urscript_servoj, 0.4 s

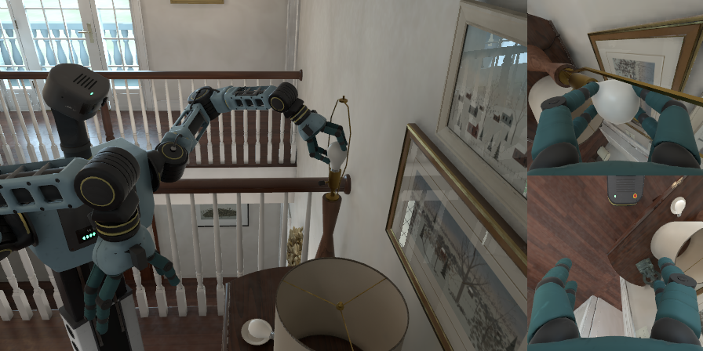R joints 142 18 -123 66 -41 100 128, 491 -127 1475, 0 0 -100, 0 100 0, 112, tips 19 -66 131, 19 66 131, -19 66 131, -19 -66 131. L joints 62 124 -45 111 94 -58 -156, 396 599 1436, 68 33 -66, 60 29 75, 41, tips 19 29 130, 19 -29 130, -19 -32 131, -19 31 131. Torso joints 929. Camera 951 -326 1973, -58 64 -51, 74 68 1
servoj([2.4842, 0.3083, -2.1552, 1.1553, -0.7095, 1.7505, 2.2340]) # right
rq_move(0) # right
set_thumb([0.019, -0.066, 0.131]) # right
set_index([0.019, 0.066, 0.131]) # right
set_middle([-0.019, 0.066, 0.131]) # right
set_ring([-0.019, -0.066, 0.131]) # right
servoj([1.0820, 2.1716, -0.7836, 1.9289, 1.6438, -1.0175, -2.7267]) # left
rq_move(162) # left
set_thumb([0.019, 0.029, 0.130]) # left
set_index([0.019, -0.029, 0.130]) # left
set_middle([-0.019, -0.032, 0.131]) # left
set_ring([-0.019, 0.031, 0.131]) # left
set_torso([0.929])

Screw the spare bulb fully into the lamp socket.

servoj([2.4857, 0.3135, -2.1564, 1.1592, -0.7113, 1.7494, 2.2322]) # right
servoj([1.0462, 2.1871, -0.7568, 1.9550, 1.6028, -1.0187, -2.6307]) # left
rq_move(140) # left
set_thumb([0.019, 0.034, 0.130]) # left
set_index([0.019, -0.034, 0.130]) # left
set_middle([-0.019, -0.038, 0.131]) # left
set_ring([-0.019, 0.037, 0.131]) # left
